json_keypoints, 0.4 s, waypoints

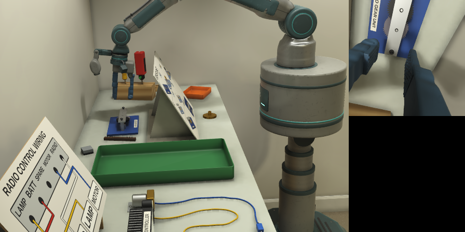R 769 47 117, 15 0 -99, 99 4 15, 44. Base. Camera 548 1839 657, 0 -94 -34, -100 2 -5
{"arm": {"points": [750.4, 46.7, 235.7, 737.0, 45.8, 112.2, 800.4, 48.4, 122.1]}, "base": [0.0, 0.0, 0.000]}

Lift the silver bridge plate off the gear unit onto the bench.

{"arm": {"points": [760.2, 56.5, 204.6, 738.1, 55.2, 82.4, 802.1, 57.8, 87.6]}, "base": [0.0, -0.2, 0.000]}
